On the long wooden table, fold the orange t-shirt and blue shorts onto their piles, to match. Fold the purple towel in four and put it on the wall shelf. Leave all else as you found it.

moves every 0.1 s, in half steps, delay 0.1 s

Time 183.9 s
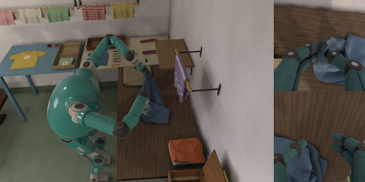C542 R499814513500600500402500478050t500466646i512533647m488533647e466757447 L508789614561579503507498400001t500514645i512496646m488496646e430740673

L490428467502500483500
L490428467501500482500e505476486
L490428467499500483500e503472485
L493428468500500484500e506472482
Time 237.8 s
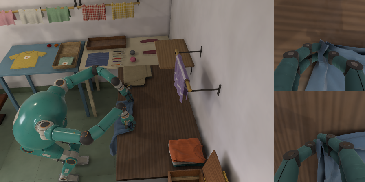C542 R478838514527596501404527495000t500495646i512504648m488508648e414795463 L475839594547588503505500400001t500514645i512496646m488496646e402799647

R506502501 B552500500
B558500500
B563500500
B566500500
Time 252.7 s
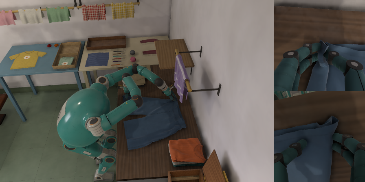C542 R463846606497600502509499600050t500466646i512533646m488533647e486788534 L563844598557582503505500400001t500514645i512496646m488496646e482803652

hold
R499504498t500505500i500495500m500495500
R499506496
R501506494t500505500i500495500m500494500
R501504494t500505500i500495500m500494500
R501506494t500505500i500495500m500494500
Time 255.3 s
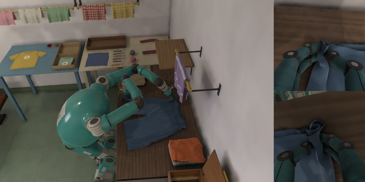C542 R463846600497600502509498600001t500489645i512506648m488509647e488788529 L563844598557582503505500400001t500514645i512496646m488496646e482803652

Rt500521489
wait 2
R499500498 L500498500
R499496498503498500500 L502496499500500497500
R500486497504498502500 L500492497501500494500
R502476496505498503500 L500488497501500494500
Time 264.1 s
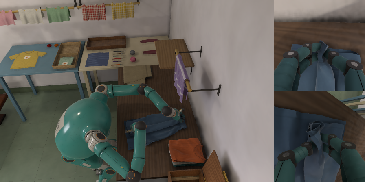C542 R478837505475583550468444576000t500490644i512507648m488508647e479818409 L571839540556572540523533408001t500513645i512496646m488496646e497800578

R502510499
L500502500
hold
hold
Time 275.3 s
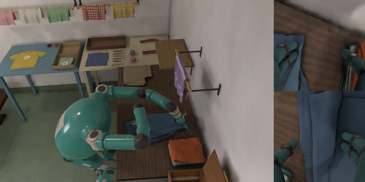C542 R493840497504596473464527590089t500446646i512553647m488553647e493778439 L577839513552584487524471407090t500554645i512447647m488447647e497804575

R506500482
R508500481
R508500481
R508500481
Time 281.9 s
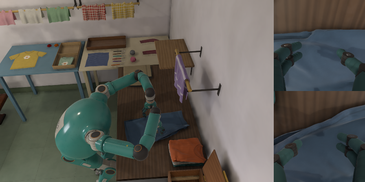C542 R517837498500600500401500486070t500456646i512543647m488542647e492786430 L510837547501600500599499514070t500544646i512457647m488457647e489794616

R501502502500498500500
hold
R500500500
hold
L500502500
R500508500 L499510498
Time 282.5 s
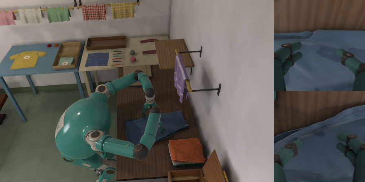C542 R517838499500600500401500485070t500456646i512543647m488542647e492787430 L510837547500600500599500515070t500544646i512457647m488457647e489794616

R500516503 L499518498500498503500
R500522503500500503500 L500524497
R500524503 L502526496500500503500
R501522502500500503500 L502526496
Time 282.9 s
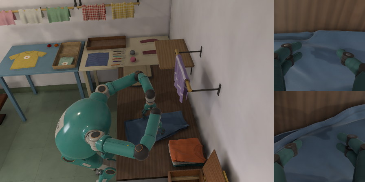C542 R517842499499600500401499485070t500456646i512543647m488542647e493789430 L510842546498600500599502516070t500544646i512457647m488457647e489797616

R498518501 L500522497
R498510501 L499512498
hold
R501500502
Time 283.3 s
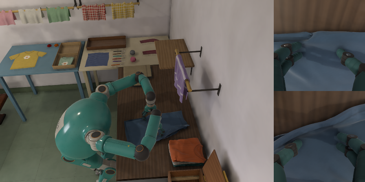C542 R517844499498600500401498485070t500456646i512543647m488542647e493790430 L510845546498600500599502515070t500544646i512457647m488457647e490798616

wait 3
R500502500 L500502500
R500504500 L500504500
R500508500 L500508500
R500508500 L500508500
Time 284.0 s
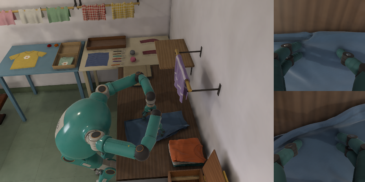C542 R517845499498600500401498485070t500456646i512543647m488542647e493790431 L510846546498600500599502516070t500544646i512457647m488457647e490799616

R499508498 L500508500
R499508498 L500508500
R500510500 L500508500
Rt500501500 L500508500
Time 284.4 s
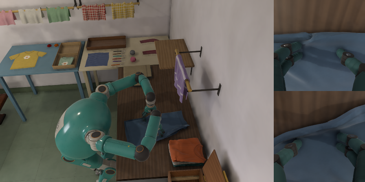C542 R517846499498600500401498485070t500456646i512543647m488542647e493791430 L510847546498600500599502516070t500544646i512457646m488457647e490799616

Rm500501500
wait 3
Rt500505500i500495500m500495500 Lt500495500i500505500m500505500
hold
Rm500495500 Lt500495500i500505500m500505500
Rt500505500i500495500m500495500 Lt500495500i500505500m500505500
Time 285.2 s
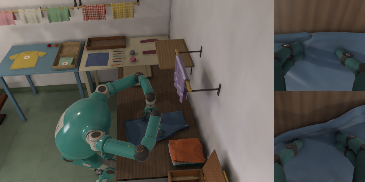C542 R517846499498600500401498485067t500457646i512541647m488541647e493791430 L510847546499600500599501516066t500543645i512459646m488459647e490799616

Rt500505500i500495500m500495500 Lt500495500i500505500m500505500
Rt500505500i500495500m500495500 Lt500495500i500505500m500505500
Rt500505500i500495500m500495500 Lt500495500i500505500m500505500
Rt500505500i500495500m500495500 L500508503t500495500i500505500m500505500
Rt500505500i500495500m500495500 Lt500495500i500505500m500505500
Rt500505500i500495500m500495500 Lt500499500i500505500m500505500
Rt500505500i500495500m500495500 Li500505500m500505500
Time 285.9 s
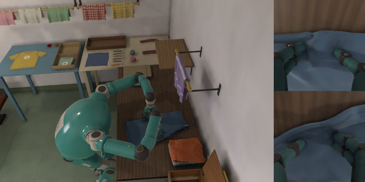C542 R517846500498600500401499485055t500462646i512535647m488534647e493791430 L510847546499600500599501515055t500539645i512467646m488467647e490799616

Rt500505500i500495500m500495500 L500508500i500505500m500505500
Rt500505500i500495500m500495500 Li500505500m500505500
Rt500505500i500495500m500495500 Li500505500m500505500
R499508498t500505500i500495500m500495500 L501506502i500505500m500505500
Rt500506500i500495500m500495500 Li500505500m500505500
Ri500495500m500495500 L501508502i500505500m500505500
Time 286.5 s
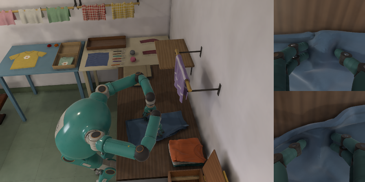C542 R517846500499600500401499485047t500465646i512530647m488529647e493791430 L510847546499600500599501515051t500540645i512472647m488472647e490799616

Rt500506500i500495500m500494500 Li500505500m500505500
Rt500506500i500495500m500494500 Li500505500m500505500
R502508499t500506500i500495500m500494500 Li500505500m500505500
Rt500506500i500494500m500494500 Li500505500m500505500
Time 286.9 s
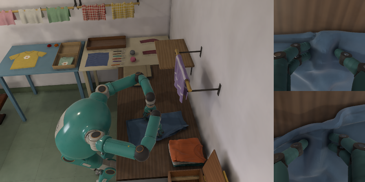C542 R517846500499600500401499485039t500469646i512525647m488524647e493791430 L510847546499600500599501515047t500540645i512476647m488476647e490799616

Rt500507500i500494500m500494500 L501506502i500505500m500506500
Rt500507499i500494499m500493499 Li500505500
Rt500507499i500494499m500493499 Li500505500m500506500
R499508498t500507500i500495500m500494500 L501508502i500505500m500506500
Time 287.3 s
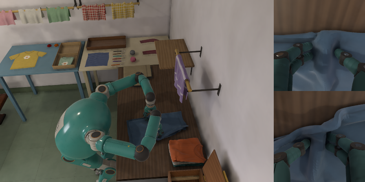C542 R517846500499600500401499485028t500474646i512520647m488518647e493791430 L510847546498600500599502515042t500540645i512480647m488481647e490799616

Rt500506500i500496500m500495500 Li500506500m500506500
Rt500503500i500495500m500494500 Li500506500m500506500
Rt500500499i500495500m500494499 Li500506500m500506500
Ri500495500m500494499 Li500506500m500506500
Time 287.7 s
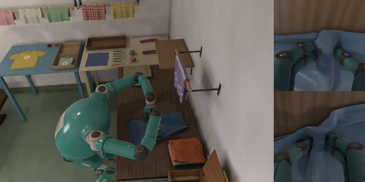C542 R517846500499600500401499485019t500478646i512515647m488513647e493791430 L510847546498600500599502515037t500540645i512485647m488486647e490799616

R500510497i500495500m500494500 L501506502i500506500m500506500
Ri500495500m500495500 Li500506500m500506500
Ri500495500m500494500 Li500506499m500506499
R502508499t500500501i500495500m500494499 L503508500i500506499m500507499
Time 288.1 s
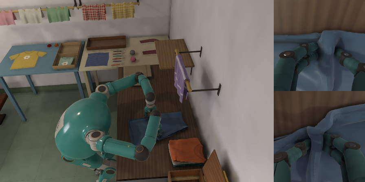C542 R517846500498600500401498485015t500476645i512510647m488508647e493791430 L510847546498600500599502515031t500540645i512491647m488492647e490799616

Ri500495500m500494500 Li500506500
Ri500494500m500494500 Li500505500m500505500
Ri500494500 L501508502i500505500m500504500
Rt500502499i500496499m500497499 Lt500491499i500505497m500505497
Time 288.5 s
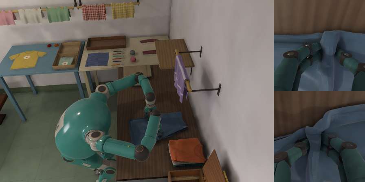C542 R517846500498600500401498485012t500476646i512506647m488504648e493791430 L510847546499600500599501515025t500540645i512496647m488498647e490799616

Rt500511497i500493497m500491496 Lt500482497i500511494m500510494
R502508499t500519493i500487493m500486492 Lt500475494i500515492m500514492
Rt500524490i500483491m500482490 L500506500500500503500m500513494
Rt500521491 Lt500483496i500512495
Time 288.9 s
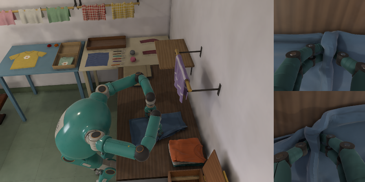C542 R517846500498600500401498485005t500480645i512503646m488501646e493791430 L510847546499600500599501516006t500528644i512504643m488506642e490799616

L498508501t500483495
R502508499i500485492
Lt500482495
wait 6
L498506501
hold
L500508500
hold
hold
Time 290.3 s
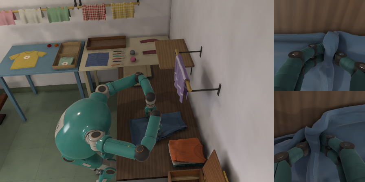C542 R517846500498600500401498485004t500480644i512503646m488501646e493791430 L510847546499600500599501516005t500528644i512505644m488506643e490799616

hold
R502510499
hold
R502508499
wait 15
R502502499 L498502501
R502496499 L498496501
R502486499 L500486500
R499474498 L500474500
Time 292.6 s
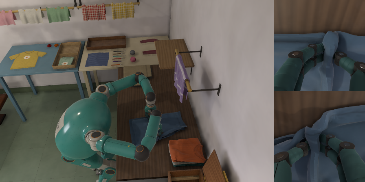C542 R517845499498600500401498485004t500480644i512503646m488501646e493791430 L510846546498600500599502516005t500527644i512505644m488506643e490799616

R499466498 L498466501
R500464500 L498464501
R500464500 L500462500t500482494
R502464499 L500464500
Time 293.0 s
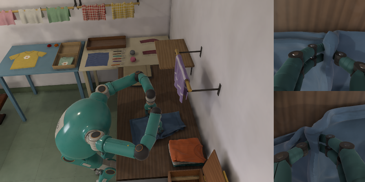C542 R517837499498600500401498485004t500481644i512502646m488501646e493788431 L510838546498600499599502516005t500527644i512505644m488506644e489795615

R502464499 L500464500
R500464500498500501500e500492503 L500464500e495468497
R500464500e497478505 L500464500e490458497
R500466500 L501464502e492464499
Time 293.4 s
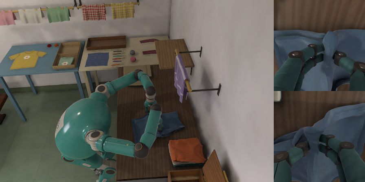C542 R517829499497600500401497485004t500481644i512502646m488501646e492784432 L510830546498600500599502516005t500527644i512505644m488506644e488788615

R500466500 L498466501e495476497
R500468500 L498468501e493474498
R500476500 L500478500e493474498
R500486500 L500486500e493476498
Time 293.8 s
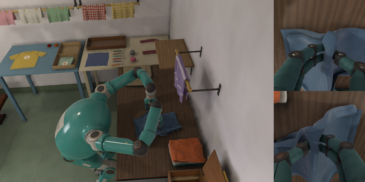C542 R517823499497600500401497485004t500481644i512502646m488501646e492781433 L510824546498600499599502516005t500527644i512505644m488506644e487784614

R502496499 L500494500
R502498499
hold
hold
hold
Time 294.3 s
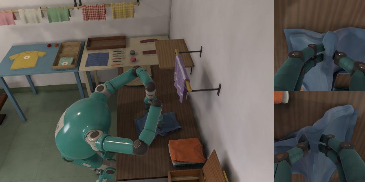C542 R517822499497600499401497485003t500481644i512502646m488501646e491780433 L510823546498600499599503516005t500527644i512505644m488506644e486781614

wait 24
R498492501e507514502 L500492500e503502498
R498476501e516528508 L498476501502500499500e503498495
R500460500500500497500e517528515 L500460500e503490495
R500450500e515518519 L500450500e502482493
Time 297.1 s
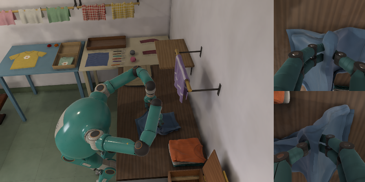C542 R517817499498600500401498485003t500481644i512502646m488501646e494785435 L510818546498600500599502515005t500527644i512505644m488506644e487780613

R498446501500500500500e510500520 L500446500500500500500e501474492
R498454501e503480513 L500452500e499472493
R500464500e497468505 L500462500e499476496
R502476499e494468499 L500476500e500484497
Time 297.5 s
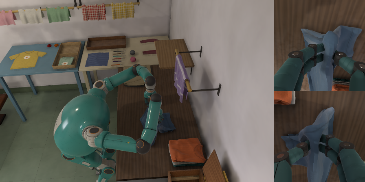C542 R517807499498600500401498485003t500481644i512502646m488501646e495781438 L510808546498600500599502515005t500527644i512505644m488505644e487775612

R503492500 L500494500e502498499
hold
R500502500500500503500
L500494500500500500500
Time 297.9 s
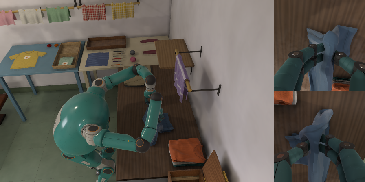C542 R517806499497600499401497485003t500481644i512502646m488501646e494780438 L510807546498600500599502515005t500527644i512505644m488505644e487775611

hold
hold
hold
hold
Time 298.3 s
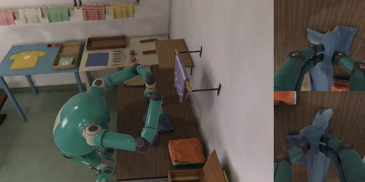C542 R517806499497600500401497485003t500481644i512502646m488501646e494780438 L510807546498600500599502515005t500527644i512505644m488505644e487775611

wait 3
R497494500500500497500e498492494 L500494500499500498500
R497488500501500494500e494480492 L502486499e494480502
R497476500501500494500e491466492 L500474500501500494500e490466503
R497466500501500494500e488456494 L500466500501500492500e485454504
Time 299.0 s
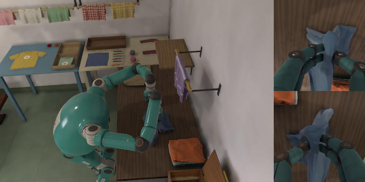C542 R517803499500600500401500485003t500481644i512502646m488501646e493776437 L510804546500600500599500515005t500527644i512505644m488505644e486771612

R497456500501500492500e485452494 L500458500501500492500e483446501
R499456498503502490500e484452492 L500456500501500492500e482448499
R497454500501502489500e481450492 L499454498501502489500e480452500
R497454500500502487500e479450493 L500454500502502486500e477450500
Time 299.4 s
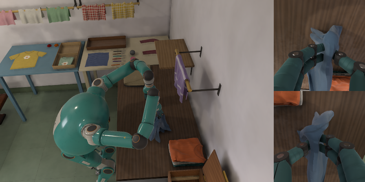C542 R517794499507600501401507486003t500481644i512502646m488501646e490765435 L510795546507600501599493515004t500527644i512505644m488505644e482760612

R496454501502502486500e478452492 L498454501502502486500e476452501
R494454499503504485500e474454490 L498452501502504486500e479460499
R492454499502504483500e474458490 L498454501502506483500
R489454499502506483500e477462493 L500454503502506480500
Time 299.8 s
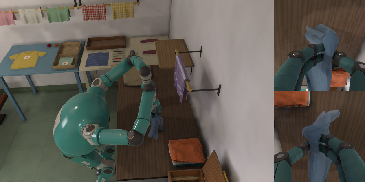C542 R516784499518598502402518488004t500481644i512502646m488501646e485756433 L510785546518598501598482512004t500527644i512506644m488505644e478751612

R484454502502508480500 L498454504501508479500
R481456502503510478500 L497456502501508479500
R480458500501510479500 L497458502503510478500
R480462500501510479500 L497464502501510479500
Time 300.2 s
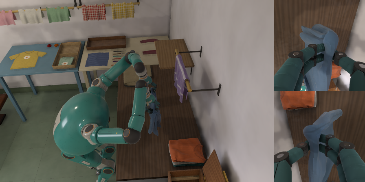C542 R512775499533594502406533495004t500481644i512502646m488501646e481749432 L510776547533594501594467505004t500527644i512506644m488505644e475747613

R486472501500508484500 L498474501500506484500
R491484502500504490500 L500482503500504490500
hold
R498498501
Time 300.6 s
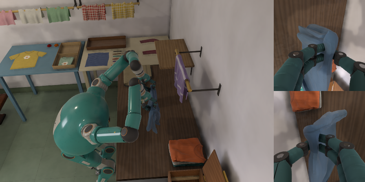C542 R510771500541591500409541498004t500481644i512502646m488501646e479747432 L510771547541591500591459502004t500527644i512506644m488505644e473746615

R500498500
hold
hold
hold
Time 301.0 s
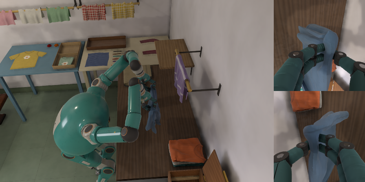C542 R510770500541591500409541498004t500481644i512502646m488501646e479747433 L510772547541591500591459502004t500527644i512506644m488505644e473746615

hold
hold
hold
hold
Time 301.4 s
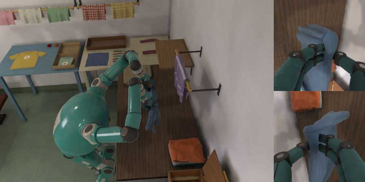C542 R510770500541591500409541498004t500481644i512502646m488501646e479747433 L510772547541591500591459502004t500527644i512506644m488505644e473746615

hold
hold
hold
hold
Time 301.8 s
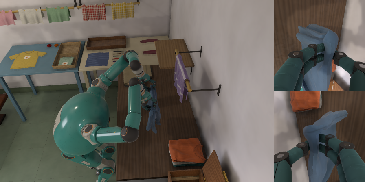C542 R510771500541591500409541498004t500481644i512502646m488501646e479747433 L510772547541591500591459502004t500527644i512506644m488505644e473746615

hold
hold
hold
hold
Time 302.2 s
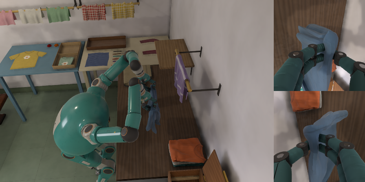C542 R510771500541591500409541498004t500481644i512502646m488501646e479747433 L510772547541591500591459502004t500527644i512506644m488505644e473746615

hold
hold
hold
hold
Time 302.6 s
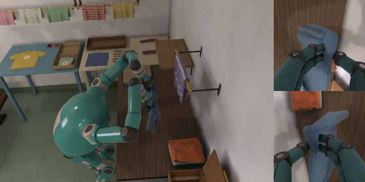C542 R510771500541591500409541498004t500481644i512502646m488501646e479747433 L510772547541591500591459502004t500527644i512506644m488505644e473746615

hold
hold
hold
hold
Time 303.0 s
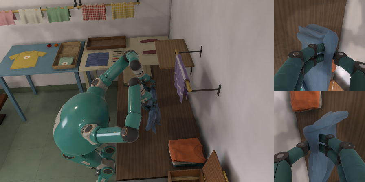C542 R510771500541591500409541498004t500481644i512502646m488501646e479747433 L510772547541591500591459502004t500527644i512506644m488505644e473746615

hold
hold
B500501500
B499503501
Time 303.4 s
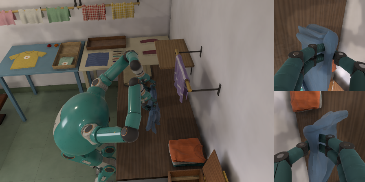C542 R510771500541591500409541498004t500481644i512502646m488501646e479747433 L510772547541591500591459502004t500527644i512506644m488505644e473746615

B498506502
L498498501 B496508503
B495511503
B495514504
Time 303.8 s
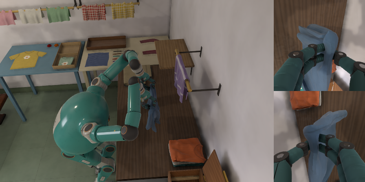C542 R509771504541591501409541498004t500481644i512502646m488501646e478747437 L509772551541591500591459502004t500527644i512506644m488505644e471746619

B494516504
B492519505
B491521506
B491523507
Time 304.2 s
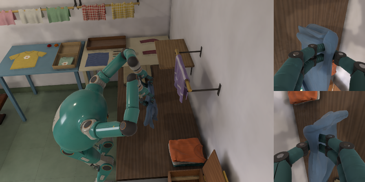C542 R506771513541591501409541496004t500481644i512502646m488501646e476747446 L505772561541591501591459504004t500527644i512506644m488505644e465746628

B490525508
B489528508
B488530509
B487531509
